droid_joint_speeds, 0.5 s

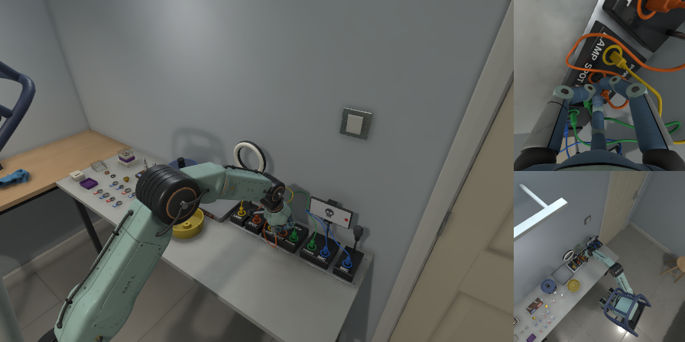R joints 8 30 82 7 37 -14, 632 -80 76, 36 0 -93, 93 3 36, 2, tips 0 -3 142, 12 2 145, -11 3 144. Torso joints 177. Base. Camera -42 -449 818, 68 49 -54, 58 -82 -1

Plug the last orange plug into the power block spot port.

[0.00, 0.01, 0.01, 0.00, -0.02, 0.00, 1.00, 0.000, 0.000, 0.000, 0.000, 0.000, 0.000, 0.000, 0.000, 0.000, 0.000, 0.000, 0.000, 0.000]
